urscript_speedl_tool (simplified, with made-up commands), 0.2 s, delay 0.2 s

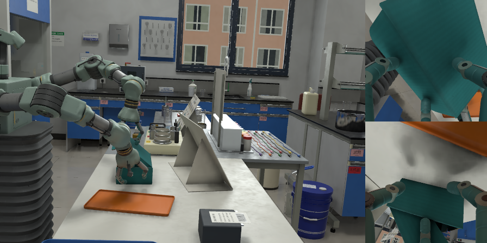R -176 479 1435, 16 80 57, -95 -3 30, 76, tips 0 -45 146, 39 22 147, -43 23 146. L -236 375 1585, -15 99 -2, 98 15 13, 90, tips 0 53 147, 46 -26 147, -46 -27 147. Base. Camera 1389, 1 17 98, 100 -5 0

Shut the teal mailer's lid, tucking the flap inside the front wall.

right: speedl(in_tool([0.005, 0.002, 0.007, 0.00, 0.00, 0.00]), a=5)
right: rq_move(142)
right: set_thumb([0.000, 0.000, 0.000])
right: set_index([0.000, 0.000, 0.000])
right: set_middle([0.014, -0.001, 0.001])
left: speedl(in_tool([0.000, 0.000, 0.000, 0.00, 0.00, 0.00]), a=5)
left: rq_move(94)
left: set_thumb([0.000, 0.000, 0.000])
left: set_index([0.000, 0.000, 0.000])
left: set_middle([0.000, 0.000, 0.000])
set_base([0.000, 0.000, 0.00])
